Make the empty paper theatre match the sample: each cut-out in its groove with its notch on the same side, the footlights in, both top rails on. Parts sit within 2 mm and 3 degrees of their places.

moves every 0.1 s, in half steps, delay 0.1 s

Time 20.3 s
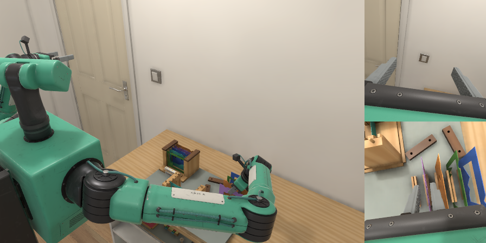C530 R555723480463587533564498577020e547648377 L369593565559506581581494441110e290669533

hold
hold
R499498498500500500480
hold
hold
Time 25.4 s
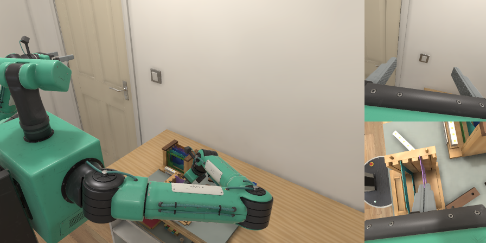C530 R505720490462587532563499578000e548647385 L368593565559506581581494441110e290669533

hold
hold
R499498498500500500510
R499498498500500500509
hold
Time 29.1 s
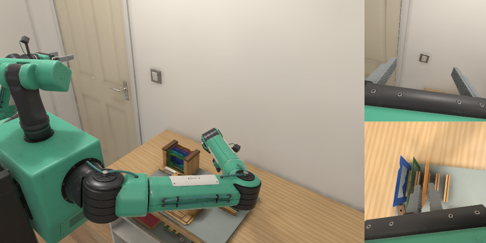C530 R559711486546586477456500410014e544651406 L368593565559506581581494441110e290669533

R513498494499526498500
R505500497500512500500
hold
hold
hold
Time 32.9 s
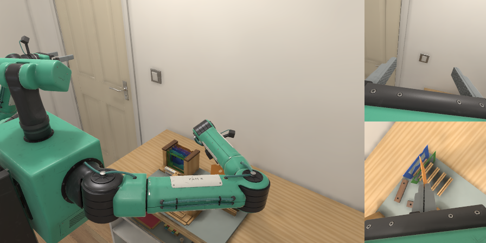C530 R549695490548587510521500402000e548642394 L368593565559506581581494441110e290669533

R454494509500428504500e504486460
R453494507499428503500
R455492506499430503500
R453492507499428503500
R452494506498428504500
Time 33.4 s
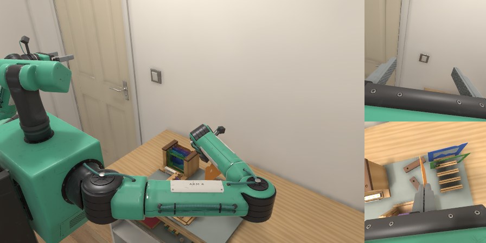C530 R536693493530588536578499437000e549640384 L368593565559506581581494441110e290669533

R451494504497428502500
R453494503498428501500e499494491
R450494502498426501500e501490497
R452494501498428501500
R452494501500428500500
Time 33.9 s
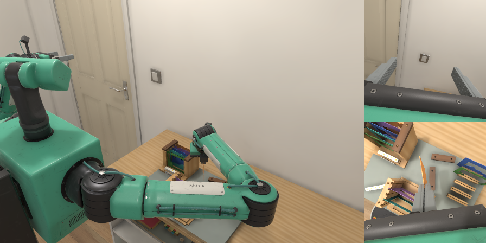C530 R523692495501590544600499500000e548638380 L368593565559506581581494441110e290669533

R452490501500428500500
R452494498499428498500
R458494497499434498500
R463494497500440500500
R474496495500458500500
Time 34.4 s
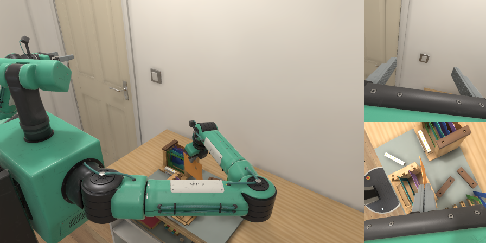C530 R511691495476591535579498561000e548639386 L368593565559506581581494441110e290669533

R482496497500474500500
R492496498500488500500
R498498497
hold
hold
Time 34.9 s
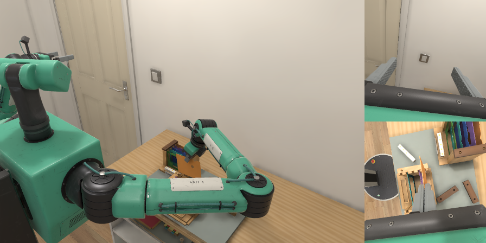C530 R506691495469591528563498577000e548640389 L368593565559506581581494441110e290669533

R499510498e500496504
R499520498498500501500e500500507
R499522498e499512505
R499520498e499510505
R499518498
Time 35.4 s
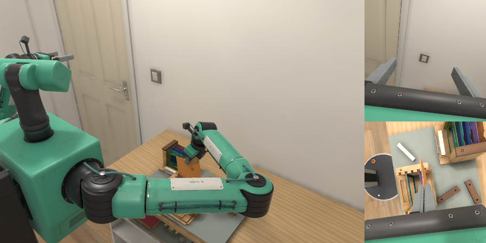C530 R506695495468591527563499577000e548641390 L368593565559506581581494441110e290669533

R499512498
R499508498
R497506499
R499506498501500502500
R500510496504500502500
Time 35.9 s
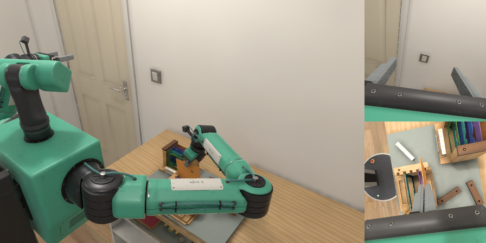C530 R506698495468591527563499577000e548642390 L368593565559506581581494441110e290669533

R503514493506500506500
R505516492507500508500
R506526494508500509500
R506538494508500509500
R504554495
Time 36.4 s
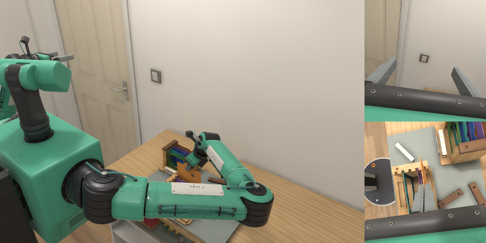C530 R507704494463587532563499578000e548646386 L368593565559506581581494441110e290669533

R502564496
R500566496501500502500
R500556496
R501538497
R501522497
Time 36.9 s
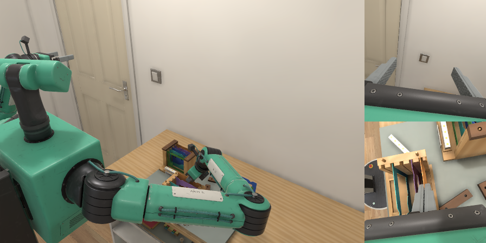C530 R508720494460586533563499578000e547654385 L368593565559506581581494441110e290669533

hold
hold
hold
R499500498500500500510
R499500498500500500509
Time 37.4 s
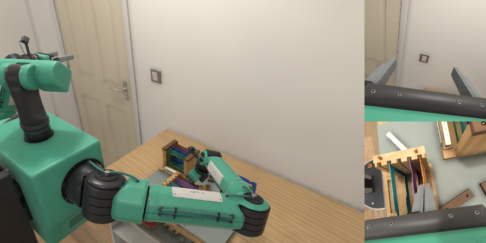C530 R508721494461586533563499578002e546655385 L368593565559506581581494441110e290669533

R499498498
hold
hold
hold
R501490497
R502478499
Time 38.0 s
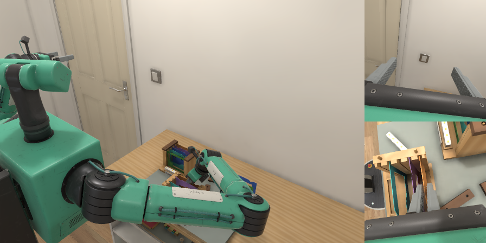C530 R508721494461586533563499578008e546655386 L368593565559506581581494441110e290669533

R506462499
R517450497e505472497
R540452497
R564462499
R585482498
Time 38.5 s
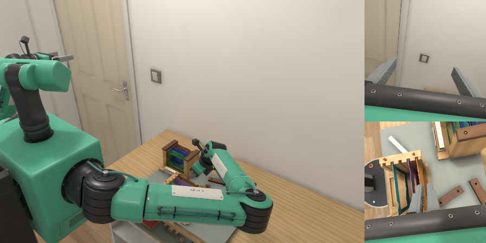C530 R514711494461586533563499578008e547650384 L368593565559506581581494441110e290669533

R601496497
R607504496
R607504496503500501506
R607504496
R607504496
